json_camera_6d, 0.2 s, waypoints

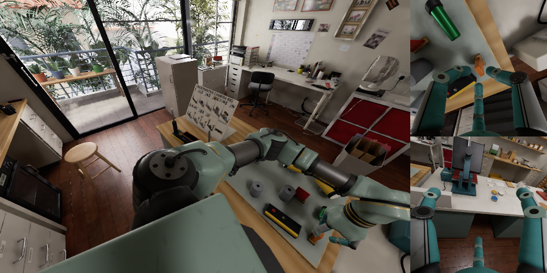R 444 608 -107, 83 -9 54, 41 77 -49, 142, tips 0 -82 147, 71 41 147, -71 41 147. L 416 332 475, 0 75 66, 61 53 -60, 33, tips 0 25 147, 21 -12 147, -22 -12 147. Base. Head 66 41. Camera 667, 0 -75 -66
{"right": {"position": [0.444, 0.608, -0.107], "rotation": [0.373, -0.632, -0.679, 0.408, 0.769, -0.492], "gripper": 0.142, "thumb": [0.000, -0.082, 0.147], "index": [0.071, 0.041, 0.147], "middle": [-0.071, 0.041, 0.147]}, "left": {"position": [0.416, 0.332, 0.475], "rotation": [0.796, -0.401, 0.453, 0.605, 0.525, -0.598], "gripper": 0.033, "thumb": [0.000, 0.025, 0.147], "index": [0.021, -0.012, 0.147], "middle": [-0.022, -0.012, 0.147]}, "base": [0.000, 0.000, 0.000], "head": [1.158, 0.720]}

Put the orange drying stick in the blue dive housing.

{"right": {"position": [0.444, 0.608, -0.107], "rotation": [0.373, -0.632, -0.679, 0.408, 0.769, -0.492], "gripper": 0.142, "thumb": [0.000, -0.082, 0.147], "index": [0.071, 0.041, 0.147], "middle": [-0.071, 0.041, 0.147]}, "left": {"position": [0.415, 0.345, 0.489], "rotation": [0.794, -0.408, 0.451, 0.608, 0.527, -0.594], "gripper": 0.034, "thumb": [0.000, 0.025, 0.147], "index": [0.022, -0.012, 0.147], "middle": [-0.022, -0.012, 0.147]}, "base": [0.000, 0.000, 0.000], "head": [1.158, 0.720]}
